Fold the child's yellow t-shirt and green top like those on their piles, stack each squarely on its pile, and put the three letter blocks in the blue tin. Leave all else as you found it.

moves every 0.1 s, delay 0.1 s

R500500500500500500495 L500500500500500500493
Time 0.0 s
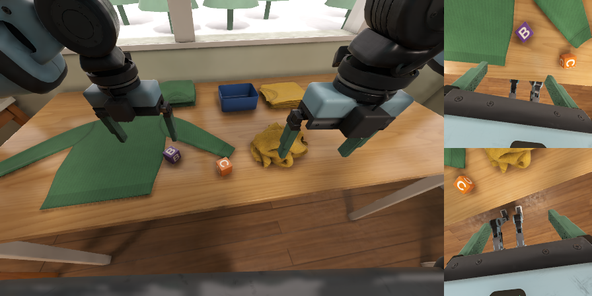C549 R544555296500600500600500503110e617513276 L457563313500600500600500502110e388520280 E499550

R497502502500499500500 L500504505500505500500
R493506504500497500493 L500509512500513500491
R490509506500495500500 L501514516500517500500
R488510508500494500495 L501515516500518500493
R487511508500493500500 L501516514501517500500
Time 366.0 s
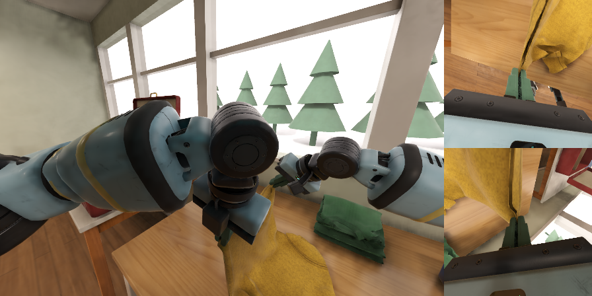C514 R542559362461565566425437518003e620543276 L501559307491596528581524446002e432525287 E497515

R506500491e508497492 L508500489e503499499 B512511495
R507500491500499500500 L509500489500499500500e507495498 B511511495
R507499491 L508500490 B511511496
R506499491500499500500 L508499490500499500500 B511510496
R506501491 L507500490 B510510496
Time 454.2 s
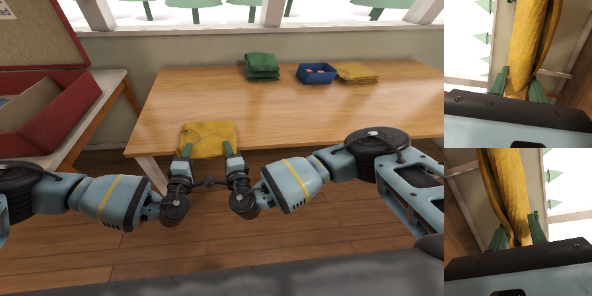C549 R503601339478508597498400508036e583562300 L473601337506508599499600492036e399565280 E495550

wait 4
L500501500
R500500499500500500490 L500501500500500500490
R500501499
R500501499500500500490 L500500500500500500490
L500501500
R500501500500500500491 L500501500500500500491
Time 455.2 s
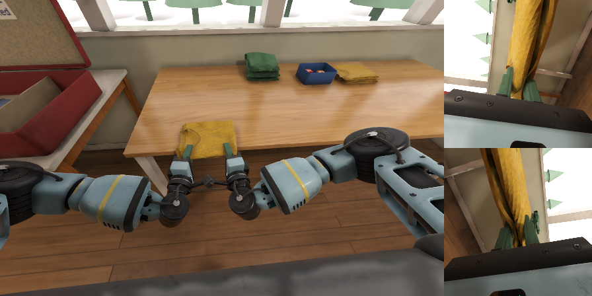C549 R503601339478508597498400508019e583563300 L473601337506508599499600492017e399565280 E495550

L500501499
R500501499500500500495 L500501499499500500495
R500501499500500500495 L499501500499500500495
hold
L500500500
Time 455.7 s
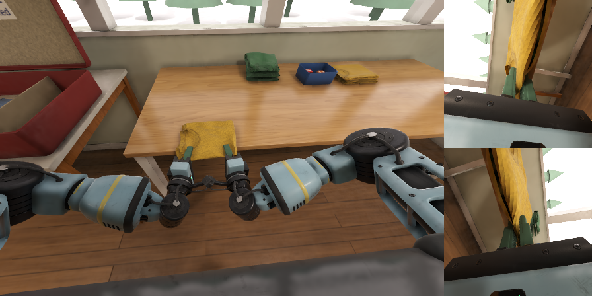C549 R503601339478508597498400508008e583563300 L473602336506509599499600491009e399565280 E495550

R500500500
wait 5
R500496501e499494502 L500496501501500500500
R500492503 L500492502
R499490503 L499490503501500500500
R499489504501500500500 L499489504
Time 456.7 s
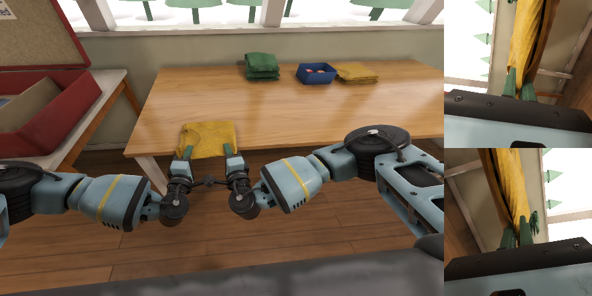C549 R503599339478509597498400508008e583560301 L473599337506508599499600492009e398564280 E495550

R499488505 L500488505501500500500
R500488505 L500488505
R500487506 L500487505501500499500
R500485506501500500500 L499485506502500499500e499490503
R499484506e501487503 L499483507
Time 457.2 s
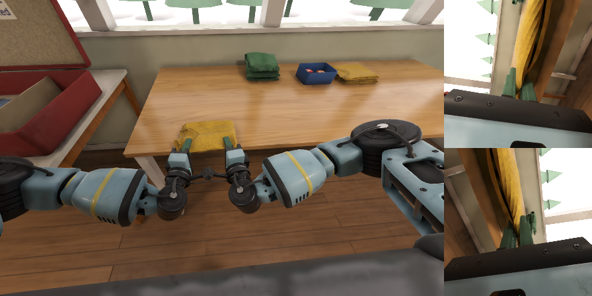C549 R502592342478507597498400507008e585557301 L473593340506506600500600494009e397560281 E495550

R499483507502500501500 L500483507501500500500
R499481508 L499482507501500500500
R500482508 L499482508
R499482508501500500500 L499482508501500500500
R499483508502500500500 L499483507502500500500
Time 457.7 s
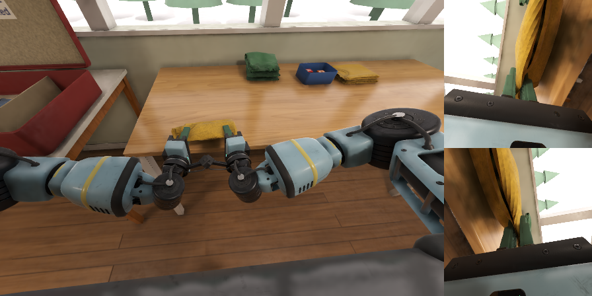C549 R502583346478505598499400505008e586550302 L472583344506504600500600496009e396554282 E495550

R500483507 L499483507
R500483507501500501500e502488501 L500483507501500500500e500487502
R499484507501500501500e501487501 L500483506501500500500
R499484506502500500500 L499484506501500500500
R500485506 L499485506502500500500
